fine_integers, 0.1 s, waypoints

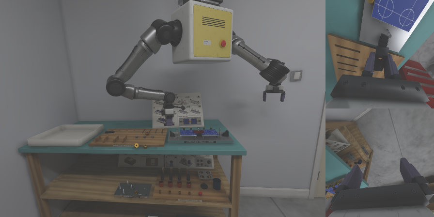R -119 -560 1037, 1 0 -100, -76 -65 0, 94. L 133 157 929, 0 0 -100, -91 41 0, 26. Base. Camera -714 638 1228, 87 -45 -20, -47 -88 -4
-11941,-56017,103737,-28487,13159,-64,9400,13289,15683,92923,16980,-26388,2,2580,0,0,0

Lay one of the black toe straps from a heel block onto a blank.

-11898,-55972,103675,-28446,13173,-43,9400,10369,12024,91727,14936,-27579,-31,0,16,15,-6
